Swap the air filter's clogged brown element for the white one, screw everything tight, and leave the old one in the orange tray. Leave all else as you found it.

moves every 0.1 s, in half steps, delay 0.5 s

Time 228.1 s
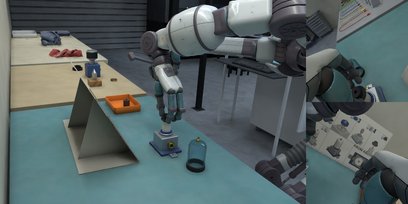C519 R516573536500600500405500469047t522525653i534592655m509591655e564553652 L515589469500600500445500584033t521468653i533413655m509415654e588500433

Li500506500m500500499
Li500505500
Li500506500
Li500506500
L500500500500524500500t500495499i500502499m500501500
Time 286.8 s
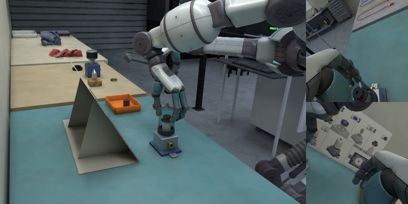C519 R516573537500600500405500469047t522525653i534592655m509591655e564553652 L515589469500600500424500565047t521477653i534408655m509409655e587493442

L500500500499614503500e543544392
L501500502499614503500e550558384
L501500502501614502500e559564383
L500498500501614502500e571564384
L503498501501614502500e578566389
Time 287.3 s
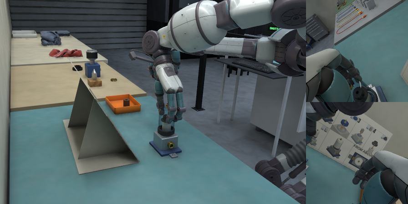C519 R516573536500600500405500469047t522525653i534592655m509591655e564553652 L515589469501600500459500591046t521476653i535409655m509410654e591494435

L503498501503614501500e582572396
L502498499503608501500
L502498499503604501500
L503498501504596503500e569536442
L503498501504588500500
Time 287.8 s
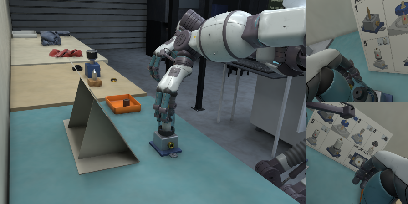C519 R516573536500600500405500469047t522525653i534592655m509591655e564553652 L515589469501600499545500590046t521476653i535409655m509409655e604507408

L503498501504582500500
L502498499504578500500e525524479
L502498499504574500500
L502498499502570499500
Re499500498 L502498499502572499500e487552498
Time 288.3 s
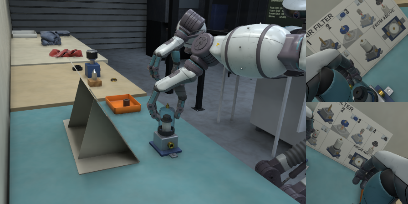C519 R516573536500600500405500469047t522525653i534592655m509591655e564553652 L515589469501600498600500509046t521476653i535409655m509409655e622521389

L502498499501574497500
L502498499503578496500
L502498499501582497500i497516497
L502498499501588497500
L501498497501594497500e428522548
